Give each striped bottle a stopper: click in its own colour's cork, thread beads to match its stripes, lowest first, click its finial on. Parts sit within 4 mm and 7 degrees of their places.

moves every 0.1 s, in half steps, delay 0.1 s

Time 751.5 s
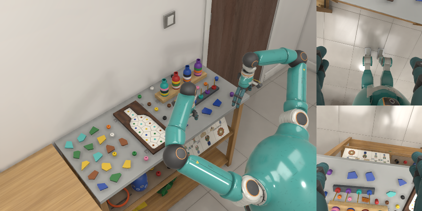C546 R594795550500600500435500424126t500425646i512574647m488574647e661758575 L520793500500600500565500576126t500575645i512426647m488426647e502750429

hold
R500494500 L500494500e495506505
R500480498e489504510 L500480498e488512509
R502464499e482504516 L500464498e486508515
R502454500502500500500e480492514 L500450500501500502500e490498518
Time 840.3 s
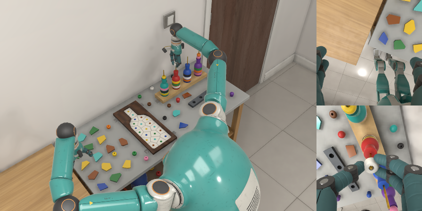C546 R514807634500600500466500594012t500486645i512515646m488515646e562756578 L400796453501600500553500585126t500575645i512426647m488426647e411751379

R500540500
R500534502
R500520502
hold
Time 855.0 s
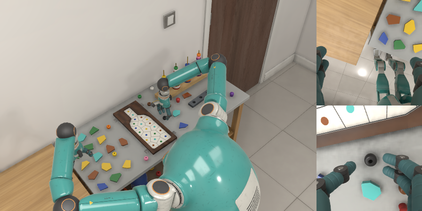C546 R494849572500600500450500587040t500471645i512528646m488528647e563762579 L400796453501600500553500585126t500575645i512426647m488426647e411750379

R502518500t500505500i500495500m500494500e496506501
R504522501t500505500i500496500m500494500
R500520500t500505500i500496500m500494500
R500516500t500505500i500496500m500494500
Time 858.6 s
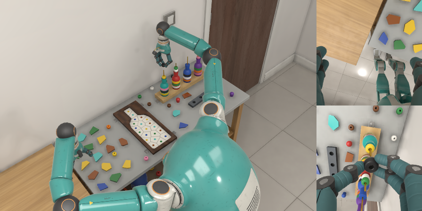C546 R495793620500600500424500565012t500486645i512516646m488514647e555753579 L400796453501600500553500585126t500575645i512426647m488426647e411750379

R499528498
R500532498
R500528500
R500524500
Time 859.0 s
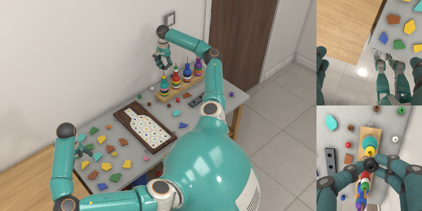C546 R495799620500600500424500565012t500486645i512516646m488514647e556754579 L400796453501600500553500585126t500575645i512426647m488426647e411750379

R500524500
R500532500
R500542500
R500540500
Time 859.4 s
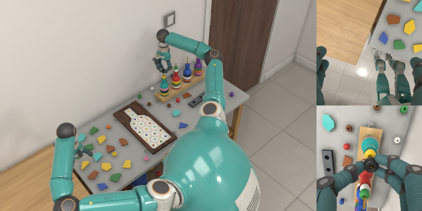C546 R495807620500600500424500565012t500486645i512516646m488514647e558756579 L400796453501600500553500585126t500575645i512426647m488426647e411750379

R500534500
R500520500
hold
hold
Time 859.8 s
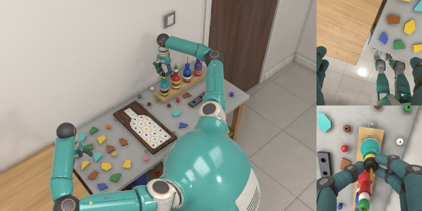C546 R495812620500600500424500565012t500486645i512516646m488514647e558757579 L400796453501600500553500585126t500575645i512426647m488426647e411750379

Rt500508497i500494498m500492497 Lt500496500i500504500m500504500
R500500500500498500500t500503499i500498499m500497499 Lt500488500i500512500m500512500
Rt500499500i500501500m500501500 Lt500488500i500512500m500512500
R500496500t500498500i500502500m500502500 Lt500490500i500511500m500511500
R500478500500502500500t500497500i500503500m500503500 Lt500493500i500511500m500511500
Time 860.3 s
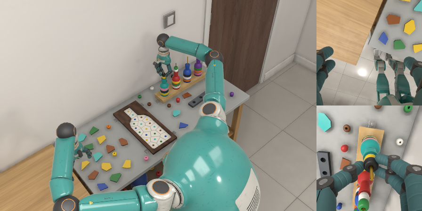C546 R495811620500600500423500564016t500484645i512518646m488515647e558757579 L400796453501600500553500585106t500562646i512439647m488439647e411750379

R499454498t500496500i500504500m500504500 Lt500494500i500511500m500511500
R492428490500496500500t500488500i500513500m500514500 Lt500495500i500511500m500511500
R485418476500492500500i500510500m500512499 Lt500494500i500511500m500511500
R468448452500484498500t500491500i500506500m500509499 Lt500493500i500511500m500511500
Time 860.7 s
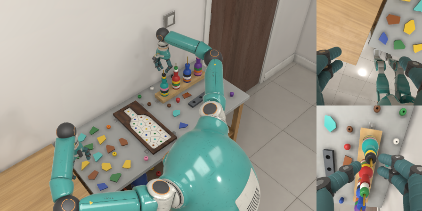C546 R493797617499600500422500562035t500474645i512527646m488526647e556754579 L400796453501600500553500585086t500555646i512452647m488452647e411750379

R453490428500476498500i500502500m500503500e490490498 Lt500492500i500511500m500511500
R445518418500472500500 Lt500491500i500512500m500512500
R445528418500474500500 Lt500491500i500511500m500511500
R446536416498474500500 Lt500491500i500505500m500505500
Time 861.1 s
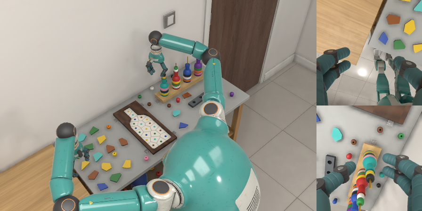C546 R483799600500600500411500546042t500470645i512529646m488529647e553754579 L400796453501600500553500585063t500545646i512466647m488466647e411750379

R445534418500472500500 Lt500491500i500504500m500504500
R447534418500472500500 Lt500489500
R445534418498474501500 Lt500492498i500509498m500509498
R445534418498474501500e452508501 Lt500497500i500501500m500501500
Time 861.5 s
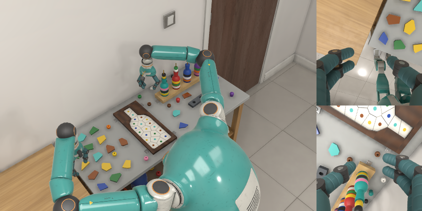C546 R472806584500600500404500529042t500470645i512529646m488529647e547756580 L400796453501600500553500585049t500535646i512469647m488469647e411750379

R445534418500472500500 Lt500498500i500499500m500499500
R445534418500472500500
R445534418500474500500
R445532418500474500500
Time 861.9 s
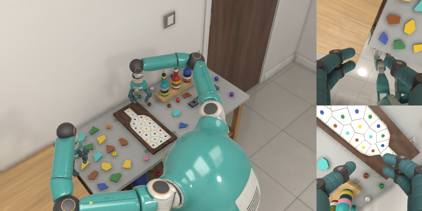C546 R460813565500600500400500508042t500470645i512529646m488529647e535759579 L400796453501600500553500585045t500532646i512470647m488470647e411750379

R445534418500472502500e430514484
R448534416500472502500
R447534418500474500500
R445534418498474500500
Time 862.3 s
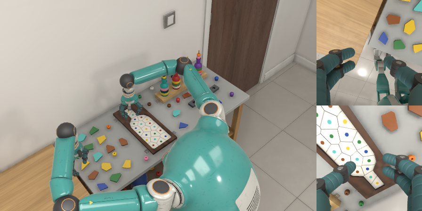C546 R448820547500600500401500487042t500470645i512529646m488529647e520762576 L400796453501600500553500585045t500532646i512470647m488470647e411750379

R445534418500474500500
R445534418500472502500
R445534418500472502500e428516455
R447536418500474500500
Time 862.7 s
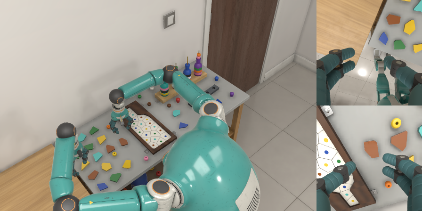C546 R435829526500600500406500465042t500470645i512529646m488529647e498769565 L400796453501600500553500585045t500532646i512470647m488470647e411750379

R451540421500476500500
R459556437500480502500
R475576459500486502500
R488570481
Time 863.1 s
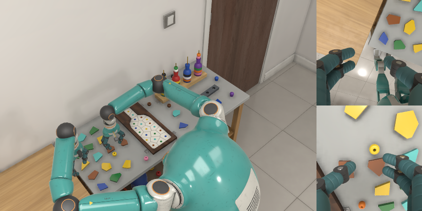C546 R426839513500600500412500452042t500470645i512529646m488529647e488774556 L400796453501600500553500585045t500532646i512470647m488470647e411750379

R495550495500498500500
R500526502
hold
hold
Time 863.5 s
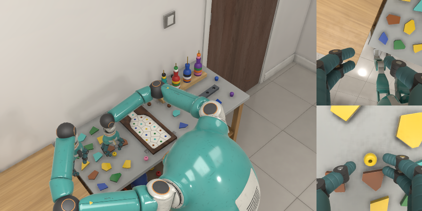C546 R426849512500600500413500450042t500470645i512529646m488529647e486780554 L400796453501600500553500585045t500532646i512470647m488470647e411750379

hold
R500508500t500505500i500496500m500495500
R500514500
R501520502i500496500m500495500
R501522502500502502500t500505500i500496500m500495500
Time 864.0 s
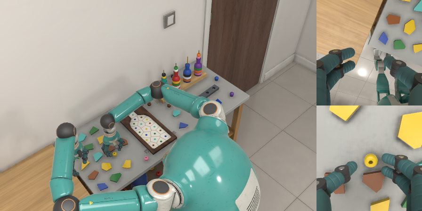C546 R426850512500600500413500450036t500473645i512526646m488526647e486781554 L400796453501600500553500585045t500532646i512470647m488470647e411750379

R500520502i500496500m500495500e502504500
R500514500t500504500i500496500m500495500
R500508498t500504500i500496500m500495500
Rt500504500i500496500m500495500
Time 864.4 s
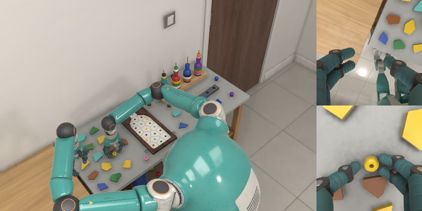C546 R426854512499600500413499451025t500479645i512522646m488519647e487783554 L400796453501600500553500585045t500532646i512470647m488470647e411750379

Rt500504500i500496500m500495500
Rt500504500i500496500m500495500
Rt500504500i500496500m500495500
Rt500499500i500496500m500494500
